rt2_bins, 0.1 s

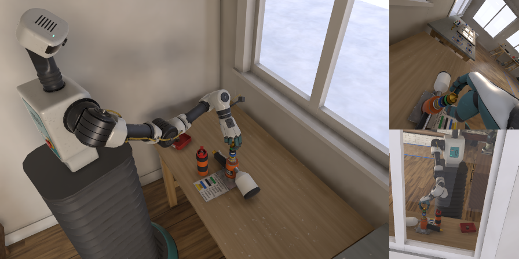R 554 -285 239, 1 1 -100, -34 -94 -1, 32, tips 15 23 124, 24 70 126, 6 69 125, -10 42 57, -22 41 51. Base. Camera -222 -911 1213, 49 56 -66, 72 -69 -5

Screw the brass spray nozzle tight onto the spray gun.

0 128 128 128 127 128 168 159 128 128 128 127 127 128 128 128 128 128 127 129 128 128 128 128 128 128
